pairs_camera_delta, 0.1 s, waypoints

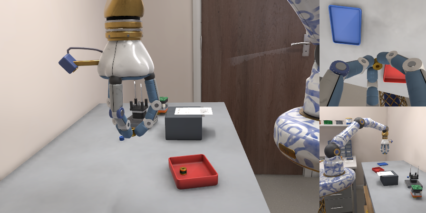R -53 38 481, 2 97 24, 33 -23 92, 10, tips 0 -6 146, 14 8 146, -15 8 146. Base. Camera 322, -4 -96 -26

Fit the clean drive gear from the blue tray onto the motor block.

position x=+0 y=-27 z=+52 rotation rx=+0.0 ry=-11.5 rz=-3.2 grip=-10 thumb thumb_x=+0 thumb_y=+0 thumb_z=+0 index index_x=-2 index_y=+0 index_z=-1 middle middle_x=+2 middle_y=-1 middle_z=-1 | base forward=+0 left=+0 turn_left=+0.0
